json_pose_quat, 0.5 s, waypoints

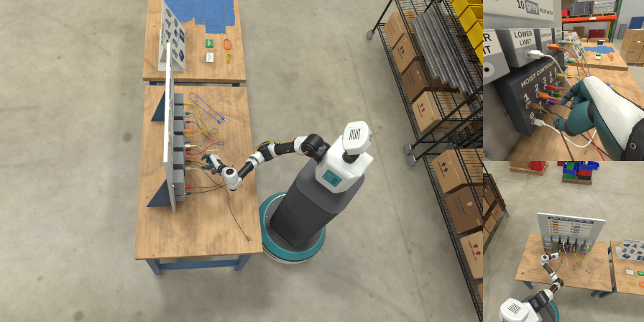R 375 -623 186, 34 -61 -72, -68 -69 26, 16, tips 15 25 125, 15 69 126, 7 44 74, -10 41 66, -22 39 60. Base. Camera 1050 -48 1968, -42 -21 -88, -63 76 12
{"arm": {"position": [0.375, -0.623, 0.186], "rotation": [0.247, 0.874, -0.309, 0.283], "gripper": 0.016, "thumb": [0.015, 0.025, 0.125], "index": [0.015, 0.069, 0.126], "middle": [0.007, 0.044, 0.074], "ring": [-0.010, 0.041, 0.066], "little": [-0.022, 0.039, 0.060]}, "base": [0.000, 0.000, 0.000]}

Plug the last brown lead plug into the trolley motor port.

{"arm": {"position": [0.421, -0.510, 0.154], "rotation": [0.100, 0.956, -0.076, 0.265], "thumb": [0.015, 0.024, 0.124], "index": [0.015, 0.069, 0.125], "little": [-0.021, 0.039, 0.060]}}
